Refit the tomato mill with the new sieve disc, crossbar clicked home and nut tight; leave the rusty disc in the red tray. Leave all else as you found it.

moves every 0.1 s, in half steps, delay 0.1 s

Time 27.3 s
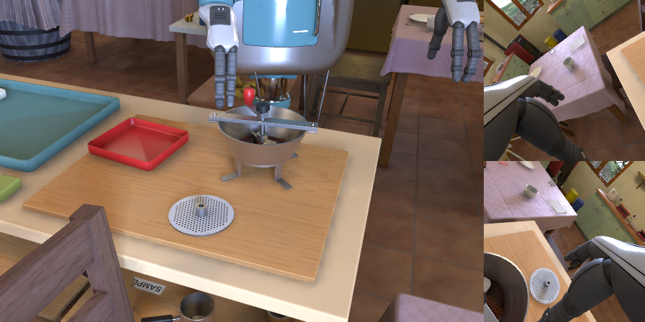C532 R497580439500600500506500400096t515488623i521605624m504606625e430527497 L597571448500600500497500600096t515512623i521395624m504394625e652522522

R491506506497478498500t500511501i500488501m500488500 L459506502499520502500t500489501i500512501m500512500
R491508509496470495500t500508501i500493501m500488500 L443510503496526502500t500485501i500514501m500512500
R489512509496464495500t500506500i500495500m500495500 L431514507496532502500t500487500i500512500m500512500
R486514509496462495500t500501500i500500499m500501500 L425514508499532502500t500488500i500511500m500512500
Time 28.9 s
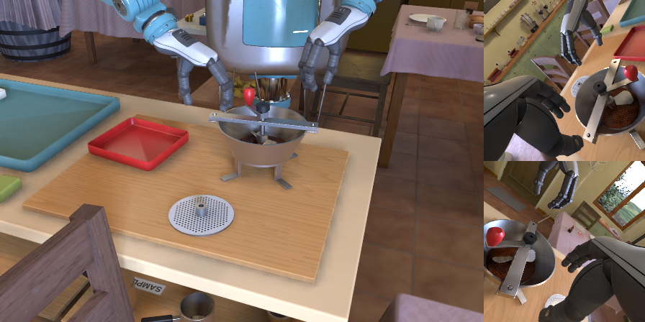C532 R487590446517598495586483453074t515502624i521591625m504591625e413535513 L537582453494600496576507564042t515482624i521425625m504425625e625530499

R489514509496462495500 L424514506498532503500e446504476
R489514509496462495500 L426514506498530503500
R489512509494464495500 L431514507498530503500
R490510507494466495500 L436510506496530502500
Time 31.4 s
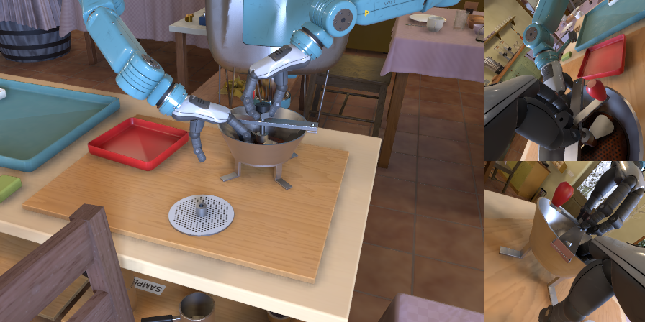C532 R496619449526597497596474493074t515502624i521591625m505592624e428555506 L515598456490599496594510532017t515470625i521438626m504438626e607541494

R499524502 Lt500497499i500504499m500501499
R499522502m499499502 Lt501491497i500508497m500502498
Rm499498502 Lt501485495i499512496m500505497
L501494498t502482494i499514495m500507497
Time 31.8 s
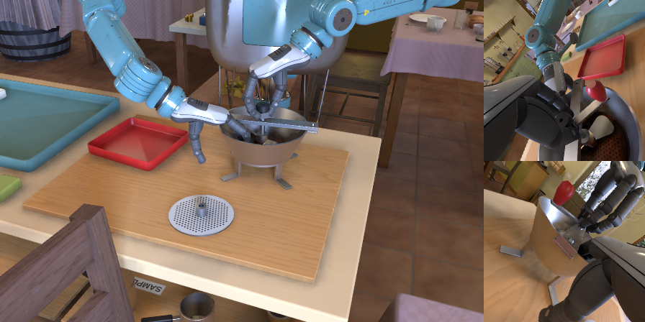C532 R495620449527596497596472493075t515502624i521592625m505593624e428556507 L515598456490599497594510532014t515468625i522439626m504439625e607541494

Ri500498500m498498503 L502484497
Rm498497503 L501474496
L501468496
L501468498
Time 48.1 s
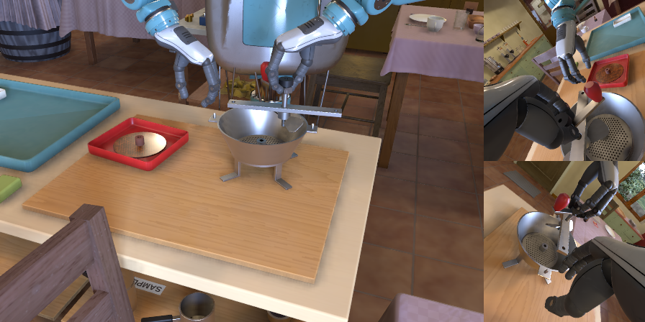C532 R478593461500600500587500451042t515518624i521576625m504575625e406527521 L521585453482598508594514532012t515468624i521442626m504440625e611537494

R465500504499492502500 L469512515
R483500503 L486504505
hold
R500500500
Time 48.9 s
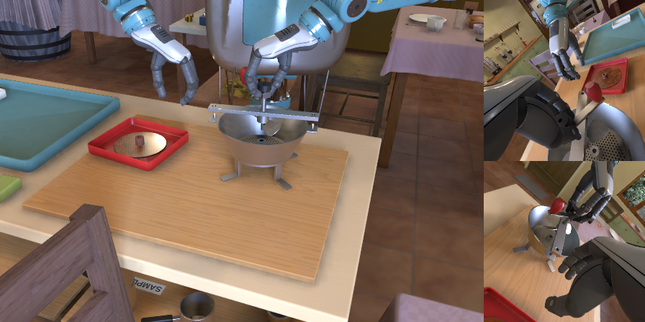C532 R471593461500600500589500455042t515518624i521576625m504575625e405528524 L515587456482598508594515532012t515468624i521442626m504440625e609538494

L502500501502500501500
L502504501503502502500
L500508500
L500510500503500502500
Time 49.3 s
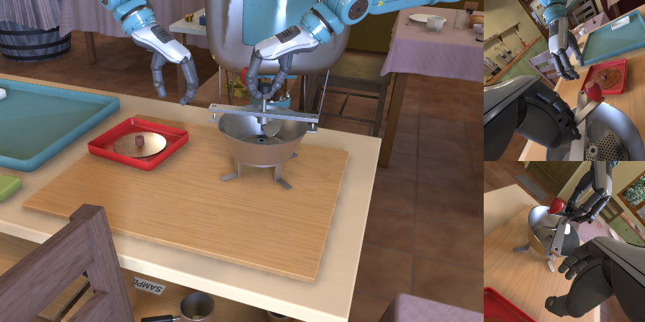C532 R471593461499600500589500455042t515518624i521576625m504575625e405528524 L515588456481598510594515532012t515468624i521442626m504440625e609539494

L500512500
L500516500
L500518500
L500516500
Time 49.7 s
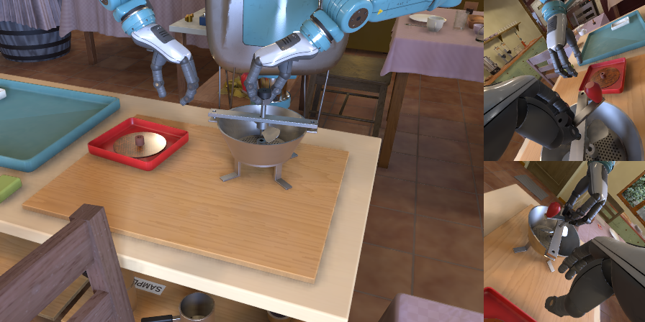C532 R471593461500600500589500455042t515518624i521576625m504575625e405528524 L515592456480597511593515532012t515468624i521442626m504440625e608542494

L500514500
L500514500
L500510500
L500504500
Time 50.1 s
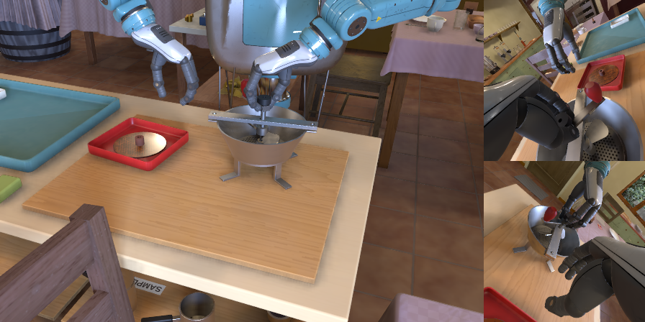C532 R471593461500600500589500455042t515518624i521576625m504575625e405528524 L515595456480597511594515532012t515468624i521442626m504440625e608544495

hold
hold
R504496501501500498500 L500500500500506500500t500491497
R508488503500500497500 L500502500500516500500t500490497i499505498
R515478503498498496500 L501504498500526500500
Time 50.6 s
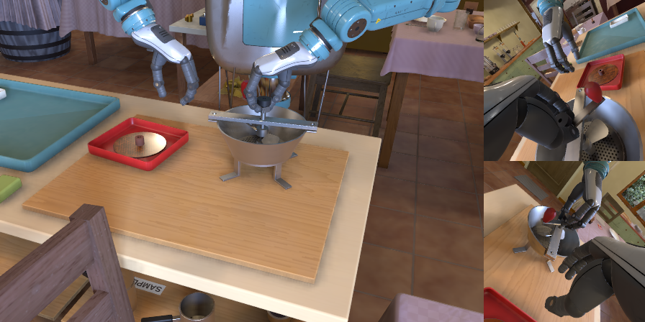C532 R472592462500600500589500455042t515518624i521576625m504575625e404527524 L515595456481597511594515529012t515467624i521442626m504440625e607545495

R521470505497498493500 L503504500500534500500
R527464507496498492500 L500504500500538500500
R530460507496498492500 L501506498500540500500
R530458507497498493500e502486497 L501508498500540500500
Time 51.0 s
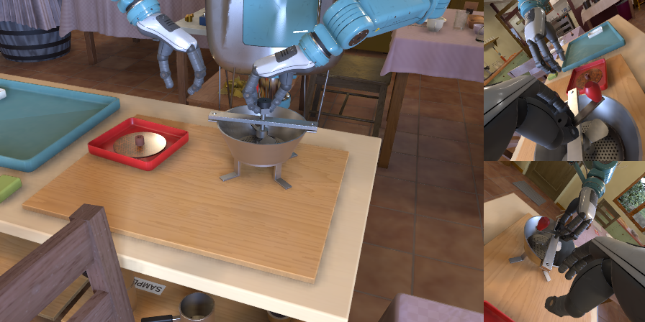C532 R477586463505600498590495456042t515518624i521576625m504575625e404526524 L516596456484597516599515505011t515467624i521442625m504440625e598547494

R530458507497498493500e502484497 L501508498498538499500
R530462510496498492500e501488498 L501506498498538499500
R530470510497498490500 L501506498500538500500t500493498i500504499m500504498
R530478507499498492500 L501504498500530500500t500498500i500501500m500501500
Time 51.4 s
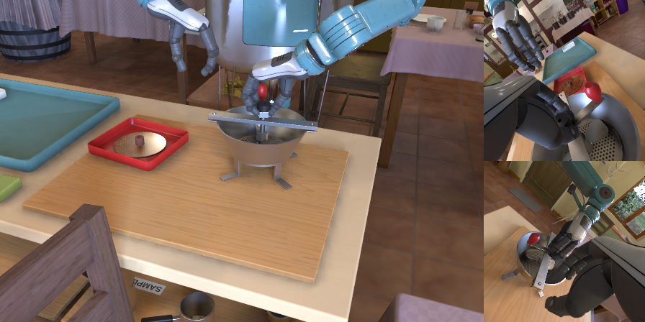C532 R483577464510599495590489457042t515518624i521576625m504575625e404524524 L516598456489597520596515476011t515467624i521442625m504440625e583546494

R530486507496498492500 L500502500498518499500t500501500i500499500m500499500
R530494507496498492500 L500500500492506494500t500501500i500499500m500499500
R529500508497498493500 L498498499486494492500t500502500i500498500m500498500
R530502507497496493500 L498500499480486490500t500502500i500497500m500497500e566494491
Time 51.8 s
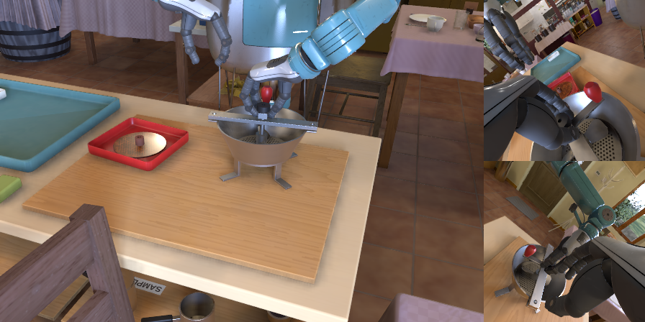C532 R490575466516599493590483459042t515518624i521576625m504575625e405524522 L516598456493598517593512466015t515469624i521440626m504438625e581545494

R531500508496496492500 L497500500477484488500t500506500i500492500m500494500
R529500508496498492500 L496502502480486490500t500509500i500488499m500491500
R529500508497498490500 L496504502486490495500t500506500m500493500
R530502507499498492500 L497510500492496497500i500495500
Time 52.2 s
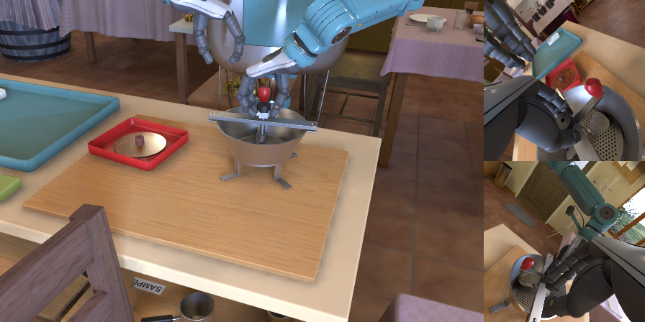C532 R496575467521597491589477461042t515518624i521576625m504575625e406525521 L516598455499600502597501474030t515476624i521430625m504431625e591542493

R530502507497498493500 L500516500i500500501
R529500508496498492500 L500522500
R529500508496498492500 L502532501500500500500
R528502506497498493500 L503536500i500501500
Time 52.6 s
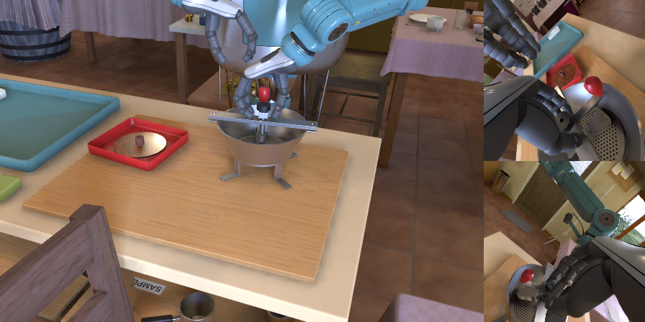C532 R503575469527596489588471463042t515518624i521576625m504575625e408526519 L515599455500600499597500475035t515479624i521429626m504429625e590543493

R529502504497498493500 L504538498
R530502502497498490500 L506532499
R529502504497498490500e509500487 L506524499t500497500
R529504504497498493500 L506508499503492500500i499499500
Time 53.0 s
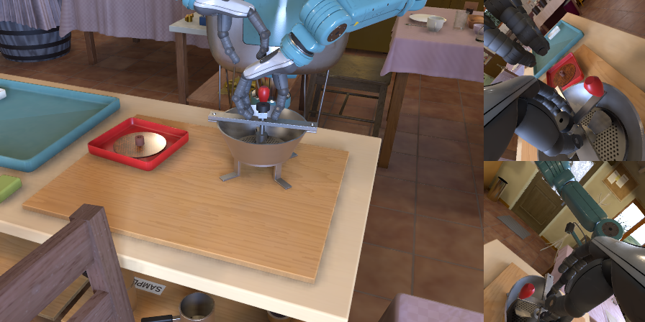C532 R509575471532594488587466465042t515518624i521576625m504575625e409527517 L515599455500600499597500476036t515480624i521429625m504429625e590543493

R529506504497498493500 L506490499500484500500t501496500
R525514503497498493500 L503480500500474500500
R518522506496498495500 L500476500500466500500t501499500
R515534506498500496500 L500486500500462500500t500501500i501500500e533476499
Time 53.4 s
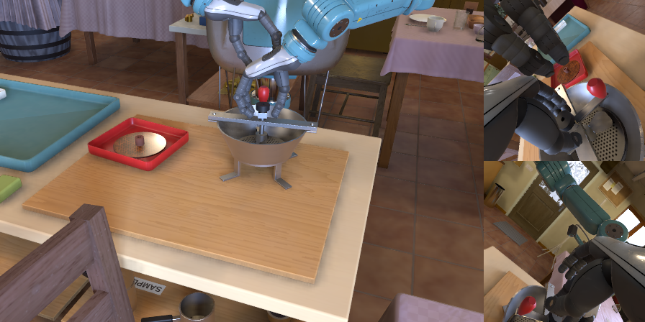C532 R515577472537592487586460467042t515518624i521576625m504575625e412529513 L516597455501600500599499490033t515476624i520428625m504428625e596541492

R513544502498500496500 L501494498499460502500t500498500i501502500m500503500e531476498
R512562501498498496500 L501498498500448500500t500495500i500504500m500505500
R509572504498498496500 L500500497500440500500i500505500m500505500
R505558504 L498498499500450503500t500496500i500505500m500505500
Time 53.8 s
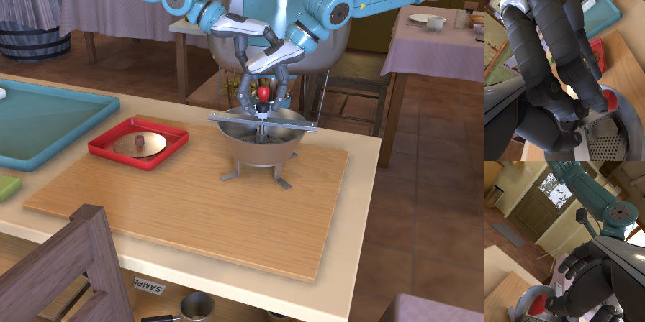C532 R518588472540590486585457469042t515518624i521576625m504575625e414537512 L516596455501600499597499524027t516474624i521431625m504432625e602535492

R502536501500500497500 L500498500500466503500t500496500i500505500m500505500
R500516500 L500500500502482501500t500501500i500499500m500505500
Li500499500m500505500
R498500499 Lm500505500
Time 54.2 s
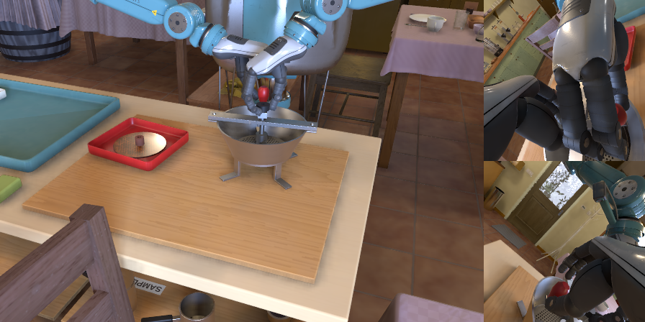C532 R519595473542590485584456469042t515518624i521576625m504575625e415540512 L516595455500600500590500544023t515473625i521433626m504438626e603533492

Lt501497500i500502500m500501500
Rt500503500i500497500m500497500 L500500500500502500500t501492499i500504499m500501499
R498500499t500506500i500495500m500495500 L500500500500508500500t501488497i500507498m500502498
R494500498i500495500m500495500 L499500502500514500500t501488497i499507498m500503498
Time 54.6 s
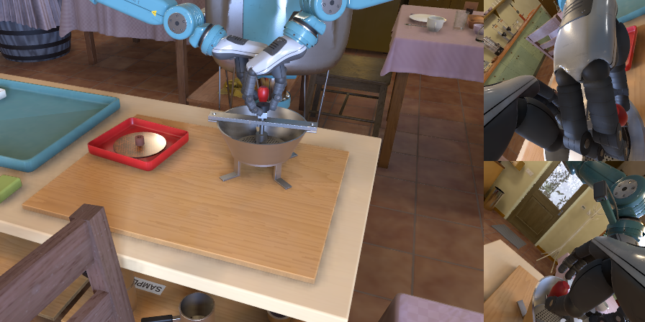C532 R519595473542590485584456469040t515519625i521574625m504574625e415540512 L516595455500600500590500543021t515472625i521434625m504439626e603534492

R487500498t500499500i500495500m500495500 L500500503500524500500t502486496i499508498m500504498
R481500499t500501500i500499500m500499500 L500500503500534500500t502485496i499510498m500505498
R480500498t500507499i500496499m500498499 L499500502500540500500i500510497
R480500498t501516497i499492498m500496499 L498500503500540500500i500511497
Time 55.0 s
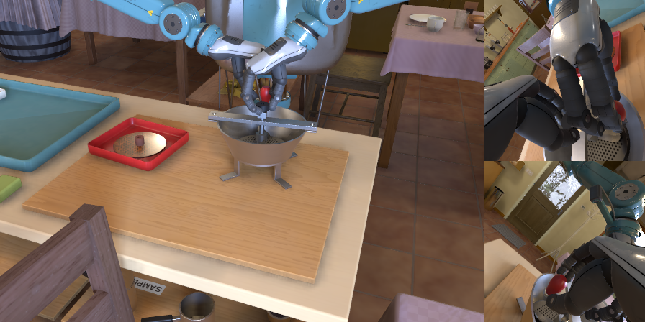C532 R516595472542590485584456469032t515522625i521570626m504569625e413535512 L516595455500600500597500524019t515470624i521434626m504439625e601537492

R480500498t502522494i499487496m501493498 L499500504500540500500
R478500496i499488497 L499500504500540500500
R477500494t501516495i500485496m500494498 L500500503501540498500t501484495i499512496m501505498
R478500496t501506499i500488498m500498500 L502500501500538500500t499490497i500508498m500503499e467502498
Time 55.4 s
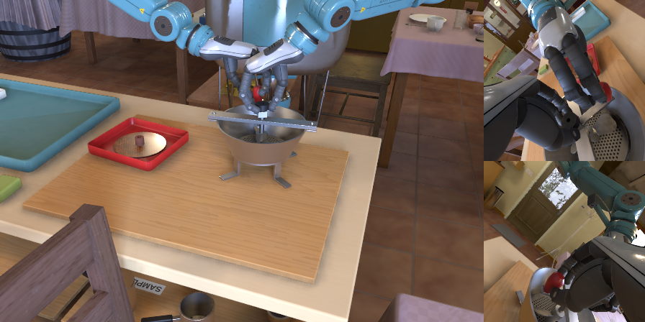C532 R511594471542590485584456469011t516538621i521565624m505562623e415524510 L515596456500600500600500495018t517470624i521434626m504440625e596540492

R483502503t501501501i500493499 L502500501500530500500t498497499i500504499m500499500
R488504503t500496502i500497500m500500501 L501500498498520499500t498502500i500501500m500497501
R496502502 L500500500498510499500t500504501i500499500m500496501
R501498498t499493502i500504501m500503501e494508505 L500498500500504500500t500505501i500496501m500496501
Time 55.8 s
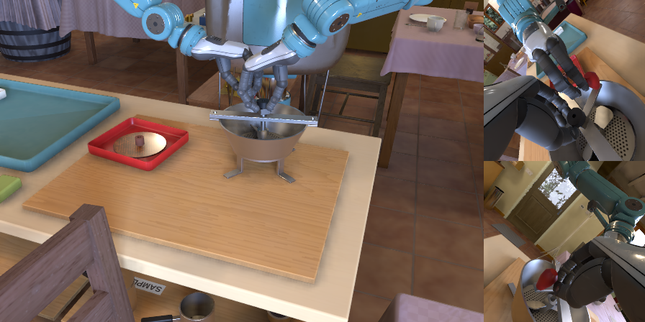C532 R508595471542590485584456469003t516541621i521558624m504561624e415520509 L515595456500600500597500476016t516469624i521434625m504440625e592540492

R507494497t499489502i500508501m500507501e495508504 L500494500t500506500i500494500m500492500
R507488497t499482503i500515502m500513502e500498500 L501486498t500511500i500490500m500487500
R497472500t500479502i500518501m500515501e499476504 L504468498t500510500m500488500
R484460505t500484501m500512500e493452513 L508454499i500496500m500492500
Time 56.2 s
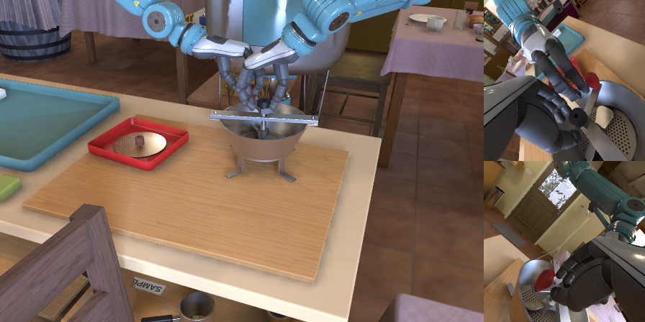C532 R509593471541590485584456469027t515527624i521569625m504570625e415519510 L515593456500600500597500475035t515477624i521426626m504429625e592538492

R470462510 L516454499
R465470511e484460528 L526464499
R461474509e471484540 L531468495t500501500
R460478508e462502549 L531472495
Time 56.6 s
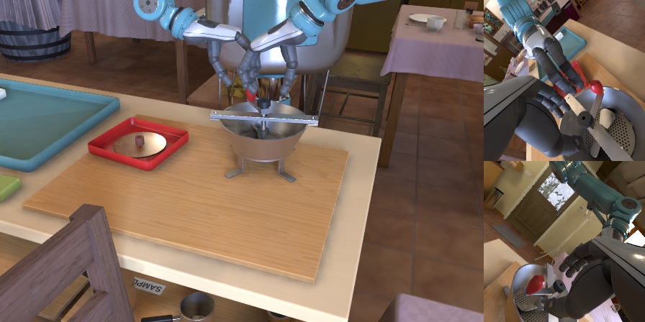C532 R502585473542590485584456469049t515515624i521579625m504579625e411511516 L520585456500600500597500475043t515482624i521424626m504424625e597534491

R459486509e467510545 L530478497
R467494508e473512537 L525488496
hold
L503500500
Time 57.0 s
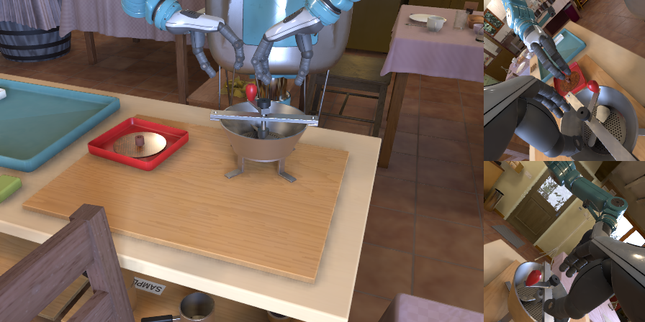C532 R495582474542590485584456469050t515515624i521579625m504579625e405513524 L525580455500600500597500475044t515483624i521424626m504424625e601532492

R500502500
hold
Rt500502500 L499500502498496499500t500499500i500501500m500501500
R504502501500498500500t500508499i500496500m500498500 L494500505498490499500
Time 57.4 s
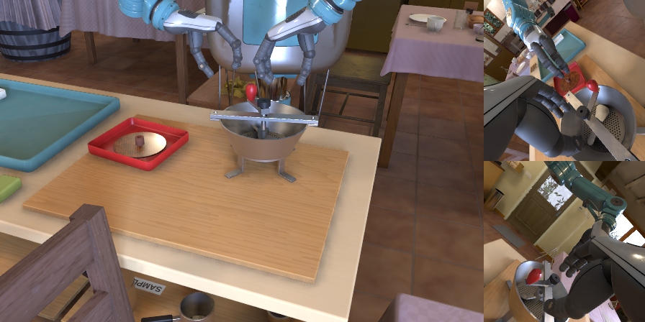C532 R495582474541590485584456469050t515515624i521579625m504579625e406513524 L525580455500600500597500475044t515483624i521424626m504424625e601532492

R510508500500494500500t500503500i500498500m500499500 L486500509500480500500
R516514502500492500500t500506500i500496500m500498500 L477500515500470500500
R522518504500490500500t500498500i500499500m500498500 L470500518500464500500
R525520503500488500500t500498500 L468500521499462502500
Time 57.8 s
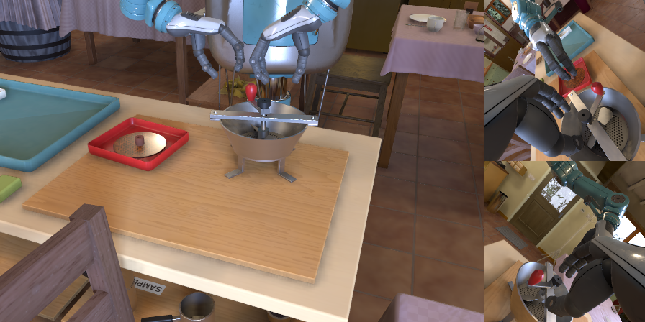C532 R497585475542590487586456473042t515520624i521576625m504578625e408515520 L522580457501600500600499492042t515482624i521425626m504425625e604531492

R525520503500488500500i500501500 L471502519499460502500e508476499
R528520503500488500500 L481510513500460500500e504476498
R528522503499488502500 L488522506502460501500e501484498
R526522504499488502500 L493538503502462501500
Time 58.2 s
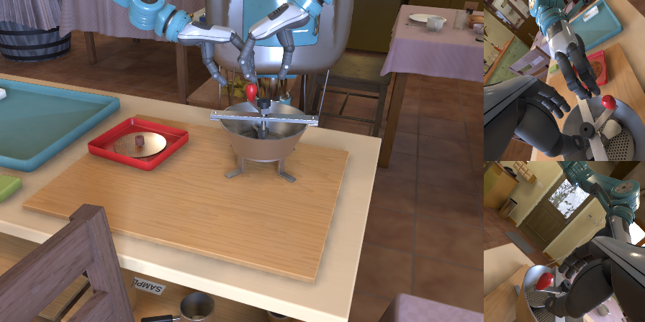C532 R503589476543590491588456481044t515518624i521576625m504576625e412517514 L516582460501600499598499521042t515482624i521425626m504425625e605527492

R525520503498488499500 L499548502500462500500
R523520502500488500500 L500552500500460500500
R519516501500490500500t500505500i500495500m500495500 L500546500500464500500t500496500i500506500m500505500
R514510501500492500500 L500534500500472500500
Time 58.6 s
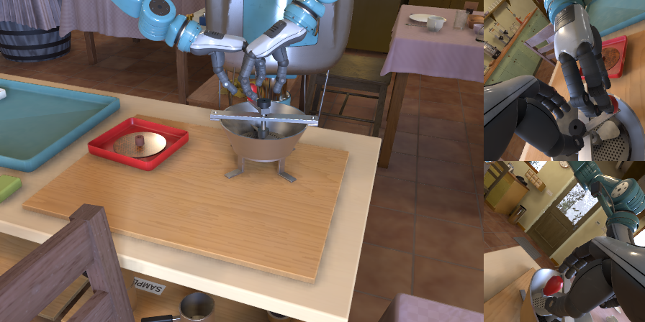C532 R508593476543590495589457489044t515518624i521576625m504576625e416520508 L516592460501600500588499547042t515482624i521425626m504425625e605529492

R507506500i500495500m500495500 L500518500499482502500t500496500i500506500
Rt500504500i500495500m500495500 L500508500t500496500i500506500m500505500
R500500500t500504500i500495500m500495500 L502502501500498500500t500496500i500506500
Rt500504500i500495500m500495500 Lt500496500i500506500m500504500
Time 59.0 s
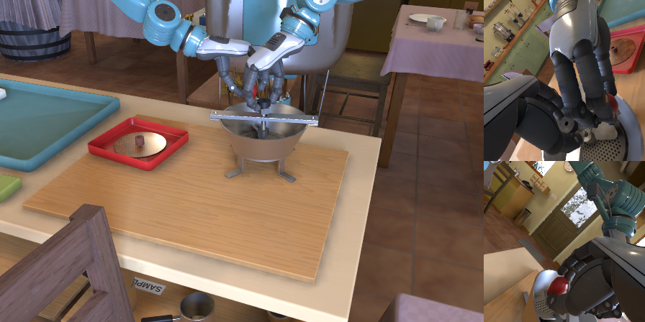C532 R510594476543590496590457491031t515523624i521569625m504569625e417520507 L516595461500600500583500556030t516477624i521433626m504431625e605530492

Rt500504500i500495500m500495500 Lt500496500i500506500m500505500
Rt500504500i500495500m500495500 Lt500496500
Rt500504500i500495500m500495500 Lt499500500i500501499m500505500
Rt500501500i500499500m499500500 Lt500492498i500507497m500502499
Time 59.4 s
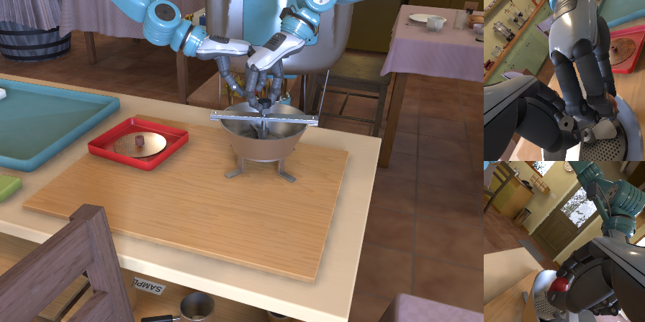C532 R510594476543590496590457491022t515527625i521564626m504564625e417520507 L516595461500600500582500557022t516474625i521437626m504436625e605530492

Rt501509498i500494498m500498499 Lt501482495i499514495m500504498
Rt502519494i500488495m500495497 L500502500500506500500t501481495
Rt502526491i499483494m501492497 L500500500500518500500t501482495i499513496m500505498
Rt502518494i499489496m500494497 L502500501500528500500t501482495i499514496m501506498
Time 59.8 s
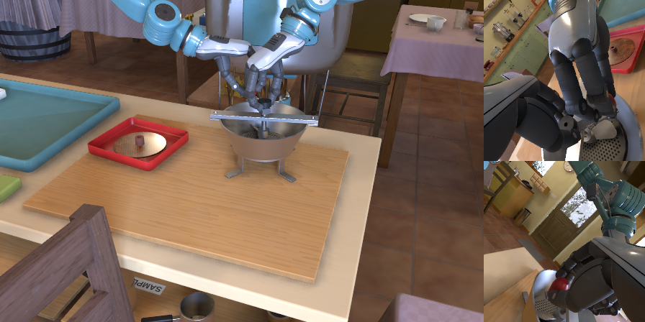C532 R510594476543590496590457491018t515530624i522562625m504563625e417520507 L516595461500600500584500554020t516472624i521438625m504436625e605530492

Rt501515495i499490497 L502500501500536500500t501482494i499515495
L502500501500540500500t501481494i499516494m501507497
Rt501516495i499489496 L502500501500540500500t500479493i499518494m500508497
R500500500t501515496m501494498 L502500501500538500500t500477492i499519493m500509496
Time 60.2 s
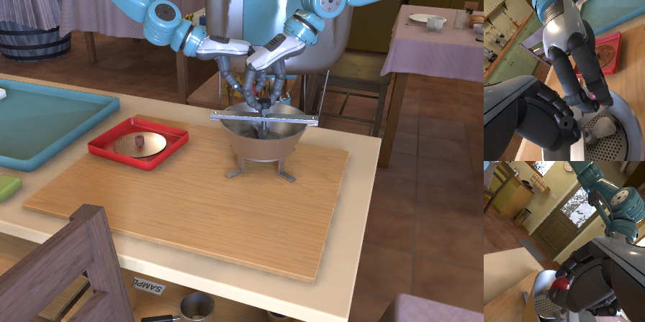C532 R510594476543590496590457491018t515530624i521562625m503564625e417520507 L516595461500600500595500530018t517471624i521439626m504436625e605532492

L500500500500536500500t500479493i499516494m500508497
Ri499490497 L500500500500528500500t499479493
Lt499478492i498517493m501509496
hold
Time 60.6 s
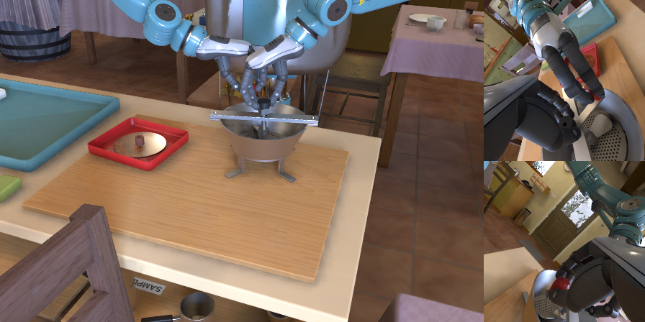C532 R510594477543590496590457491018t515530624i521562625m504564625e417520507 L516595461500600500600500509016t518470624i522440625m503436625e603535492

L502500501500502500500
hold
L501500498
hold
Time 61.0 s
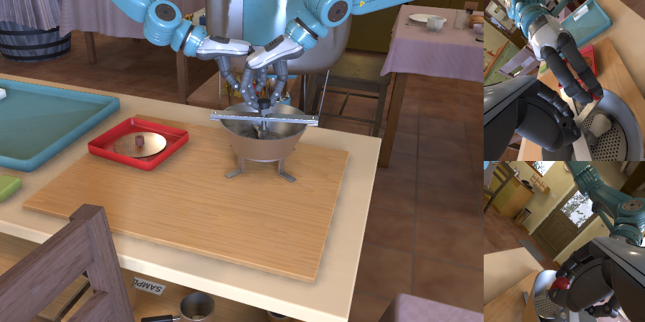C532 R510594477543590496590457491018t515531624i521562625m504564625e417520507 L516595461500600500600500508016t518469624i522440625m503436625e603535492

hold
L501500498498512499500t498476491i498518493m501510496
L501500498498526499500t498474490i498519492m502511495
Rt501515495i500488496m501493497 L502500497500536500500
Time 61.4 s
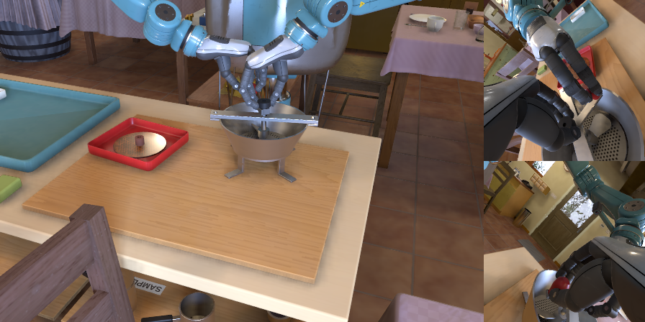C532 R510594476543590495590457491018t515531624i521563625m504564625e417520507 L516595461500600500600500499016t518469624i520440625m503436625e602537492

Rt501518494i500487495m501492497 L504500495500540500500i500520491e474510498
Rt502520493i499485495m501491497 L504500495500540500500
Rt502521492i498485494m501491496 L504500495500540500500
L502500497500538500500t497475490i496517493m500512495
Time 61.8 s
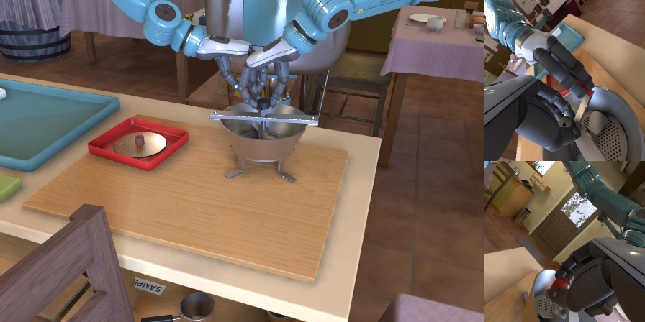C532 R510594476543590495590457491017t515531624i521562625m504564625e417521507 L516595461500600500596500471013t518468623i524445624m504434625e595539492

Rm501490496 L501500498500532500500i496513495m500515494
L500498497498518499500t499477490i498507497m500520492
Rt502520493i500488496m500486495 L501498498500508500500t500478491i500503500m501522491
Rt501510497m499496499 L500500500500502500500t500485495i499506498m501516494
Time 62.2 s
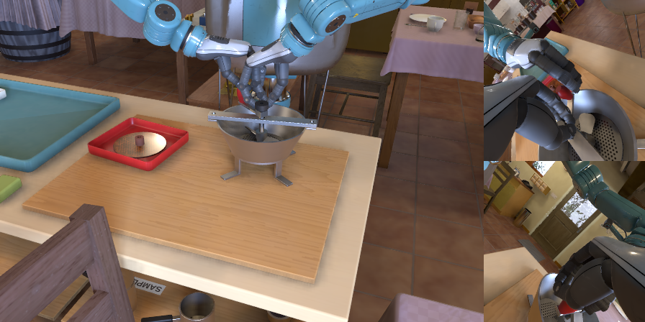C532 R510594477543590496590457491000t516543620i520553622m505555621e417520507 L517595460500600500590500457000t512456620i521451622m504448620e591540492

Rt501511496i500492498m500499501 Lt506484493i499512495m500501501
Rt499492504i501504503m500503504 Lt506483493i499514494m501502501
Rt499495504i501503503m500501504 L500500500t503505504i500497503m500498504
Ri501501502m500499502 Lt502505504i499497503
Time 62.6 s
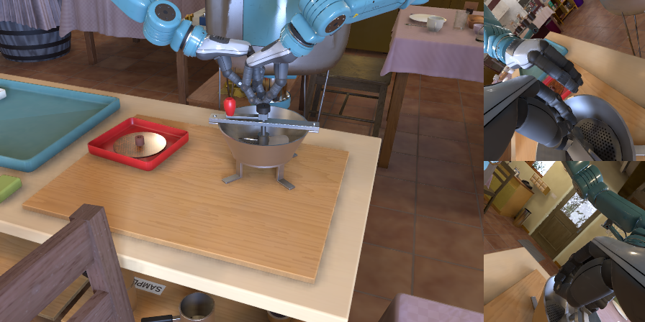C532 R510594477543590496590457491001t515539623i521556625m504555625e417521507 L517596460500600500590500457000t512456621i521451624m504447623e591540492

Rt500501502i500497501m500496501 Lt503502503m500501502
Rt500504501i500495500m500495500 Lt502498501m500503501
R496496502t500503500m500499500 L503496500t502494498i500505498m500502499
R493494503t501513496i499491497m500495498 L504492501t503482493i499513494m500505497
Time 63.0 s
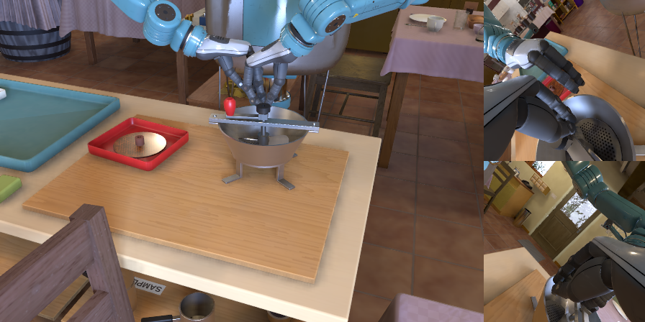C532 R509594477543590496590457491000t515541625i521553626m504551626e417520508 L517595460500600500590500457000t514459624i521449626m504448625e591540492

R495494504t503522490i498485493m500492496 L504494501i498514494m500505497
R499498502t503525488i498483492m500491495 Lt502492498i498507498m500502500
Rt503516493i500488495m500495497 Lt502500500i499502500m500500501
R500500500t502508496i501493497m500498499 Lt502500500
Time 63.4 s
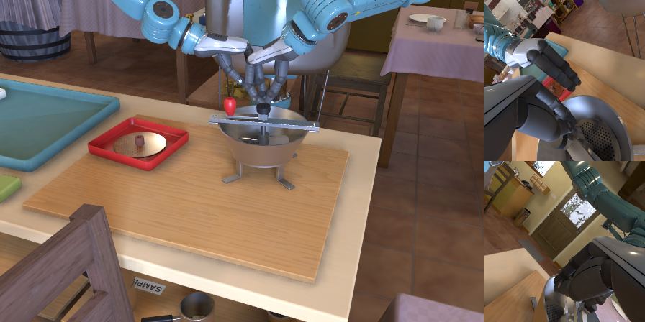C532 R509593477543590496590457491000t514545623i522551625m504548624e416520508 L517594461500600500590500457000t513457624i520449626m504449625e592539492

R495494504t501502498i500499499m500503501 L504494501t502504500i501498500m500496500
R487488508t500487501i501514502m499516502 L509486501t501515501i502483503m500485501
R475476514t500473501i502526501m500527502 L517472497t501525501i502474502m500477501
R464464523t500471501i500527500m501527500e467480543 L526456492t501524500i500472500m500480500
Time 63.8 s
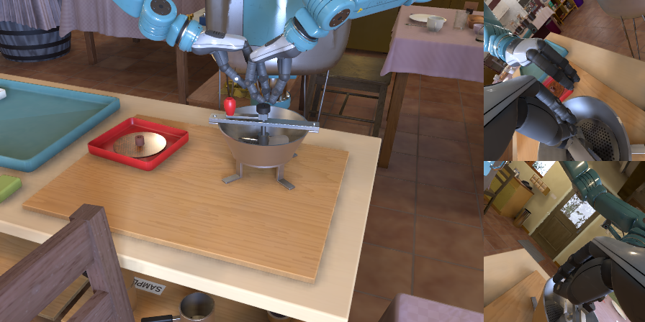C532 R506591479543590495590457491015t514533624i523563627m503563626e414517511 L519591460500600500590500457019t514471625i522438628m504435626e594538492

R460460525e462486552 L529448484i499482497m500485499
R462466522e466486550 L528446478
R473476513t501497500i499502500m500502500e477492535 L522456476t500502500i500497499
R487488508 L515470476
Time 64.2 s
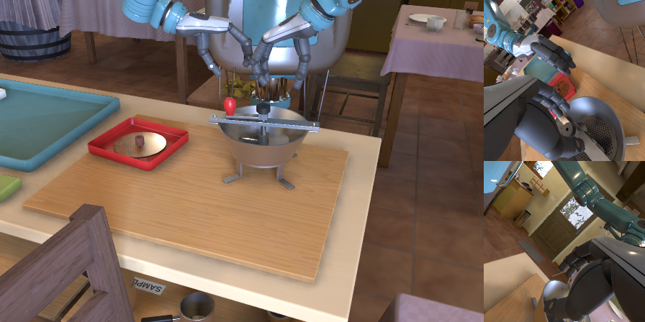C532 R498584483543590495590456491052t514513624i522580626m504580625e407514521 L525581456500600500590500457050t515486624i521420626m504421625e596532491

R496496502t501501500i499499500 L508486486
hold
hold
hold
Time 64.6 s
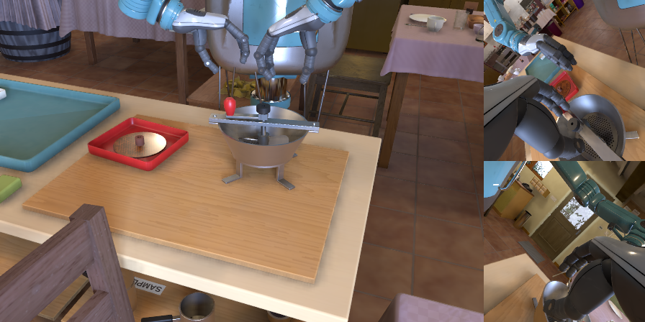C532 R498583483543590496590457491051t515514624i521580626m504580625e406514522 L526579454500600500590500457051t515486624i522420626m504420625e596531491

hold
hold
hold
hold
